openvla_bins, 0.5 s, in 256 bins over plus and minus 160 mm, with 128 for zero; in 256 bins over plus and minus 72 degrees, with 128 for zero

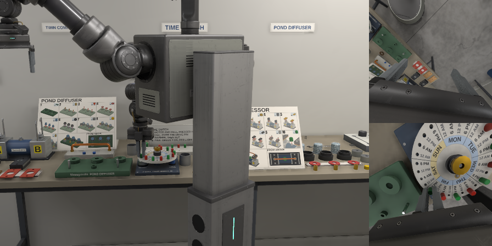R -195 140 1609, 0 97 24, 99 3 -14, 11. L -582 -180 1220, 0 97 23, -77 15 -63, 110. Base. Camera 587, 0 -97 -23

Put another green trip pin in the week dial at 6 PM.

128 123 127 128 128 128 53 128 128 128 128 128 128 255 128 128 128
